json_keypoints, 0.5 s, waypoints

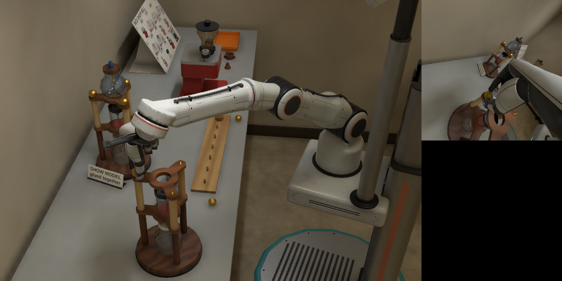R 539 520 328, 3 -4 -100, 73 -68 5, 14, tips 22 41 177, 22 88 178, 10 63 99, -14 59 88, -30 57 80. Base. Camera -103 1466 1244, 32 -74 -59, -92 -40 -1
{"arm": {"points": [535.6, 524.4, 447.8, 526.8, 531.6, 327.1, 551.5, 508.3, 328.7], "thumb": [21.9, 40.6, 177.3], "index": [22.0, 88.4, 178.5], "middle": [9.6, 63.4, 98.7], "ring": [-14.2, 59.0, 88.1], "little": [-30.4, 57.2, 79.7]}, "base": [0.0, 0.0, 0.000]}

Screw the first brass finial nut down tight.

{"arm": {"points": [536.0, 524.4, 447.6, 531.4, 527.6, 327.2, 547.5, 512.4, 328.2], "thumb": [1.6, 49.4, 176.8], "index": [41.0, 80.3, 178.0], "middle": [9.5, 63.3, 98.3], "ring": [-14.2, 59.0, 88.0], "little": [-30.0, 57.3, 79.4]}, "base": [0.1, 0.1, 0.000]}
